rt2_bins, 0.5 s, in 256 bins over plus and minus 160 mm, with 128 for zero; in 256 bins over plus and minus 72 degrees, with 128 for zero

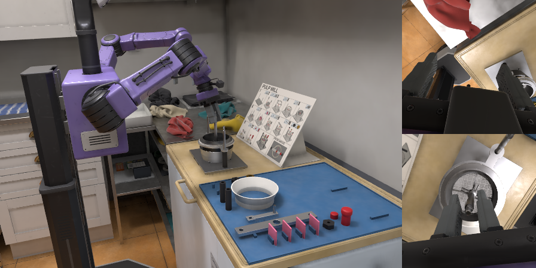R 507 48 183, 20 -27 -94, -80 -61 1, 26. L 470 381 292, 0 0 -100, 71 -71 0, 94. Base. Camera 64 -1195 567, 27 91 -32, 95 -30 -5

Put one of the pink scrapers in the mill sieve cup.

0 127 112 172 129 128 126 183 128 128 128 128 128 128 0 128 128 128
